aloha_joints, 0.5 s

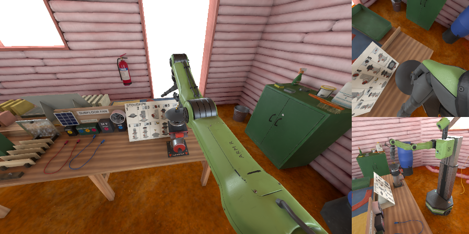R joints 88 4 30 -110 98, 723 -185 409, 22 58 -78, -9 -79 -61, 36, tips 15 -12 123, 20 36 70, 5 40 64, -13 101 122. Torso joints 721. Base. Head -18 36. Camera 134 -27 732, 77 -24 -59, -30 -95 0
[1.531, 0.070, 0.516, -1.925, 1.703, 0.37, 0.015, -0.012, 0.123, 0.020, 0.036, 0.070, 0.005, 0.040, 0.064, -0.013, 0.101, 0.122, 0.721, 0.000, 0.000, 0.000, -0.306, 0.628]

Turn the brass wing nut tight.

[1.536, 0.063, 0.503, -1.897, 2.738, 0.40, 0.015, -0.012, 0.123, 0.020, 0.041, 0.064, 0.005, 0.040, 0.064, -0.013, 0.101, 0.122, 0.721, 0.000, 0.000, 0.000, -0.307, 0.628]
